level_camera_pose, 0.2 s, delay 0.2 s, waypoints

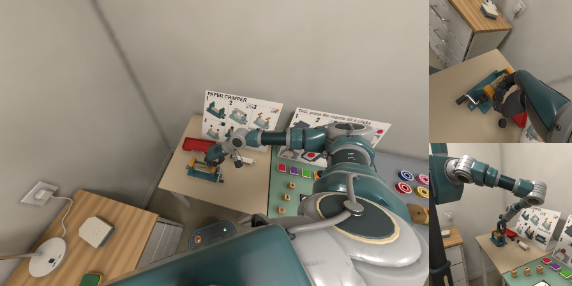R 2 674 307, 1 100 1, -100 1 -6, 20, tips 16 30 124, 24 64 125, 6 65 124, -10 41 57, -22 41 51. Base. Head -17 57. Camera 779, 0 84 54, 100 0 0
R500669327501600501400501494020t500500500i500500500m500500500r500500500l500500500 B500500500 E500500

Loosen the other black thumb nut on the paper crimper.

R500668326500600500431500428005t500515496i499494498m500494498r499501499l501499501
